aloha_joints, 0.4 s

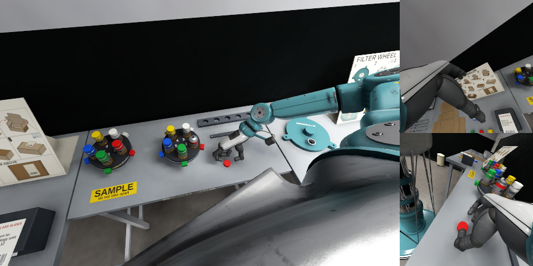R joints 52 77 -90 109 119 -36 -54, 278 -274 30, -31 17 -93, 49 87 0, 27, tips 16 17 107, 16 76 108, 6 44 74. L joints 108 58 -49 97 80 -112 33, 446 351 528, 0 0 -100, -100 0 0, 96, tips 15 12 123, 21 -106 124, 4 -106 125. Torso joints 394. Base. Head -31 54. Camera 104 -38 591, 51 -31 -81, -52 -85 0
[1.877, 1.007, -0.856, 1.693, 1.392, -1.953, 0.575, 1.00, 0.015, 0.012, 0.123, 0.021, -0.106, 0.124, 0.004, -0.106, 0.125, 0.901, 1.341, -1.579, 1.894, 2.071, -0.631, -0.938, 0.29, 0.016, 0.017, 0.107, 0.016, 0.076, 0.108, 0.006, 0.044, 0.074, 0.394, 0.000, 0.000, 0.000, -0.546, 0.939]

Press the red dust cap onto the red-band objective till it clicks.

[1.877, 1.007, -0.856, 1.694, 1.392, -1.953, 0.576, 1.00, 0.015, 0.012, 0.123, 0.021, -0.106, 0.124, 0.004, -0.106, 0.125, 0.919, 1.449, -1.635, 2.133, 1.510, -0.410, -0.570, 0.28, 0.016, 0.018, 0.107, 0.015, 0.076, 0.108, 0.006, 0.044, 0.074, 0.394, 0.000, 0.000, 0.000, -0.543, 0.938]
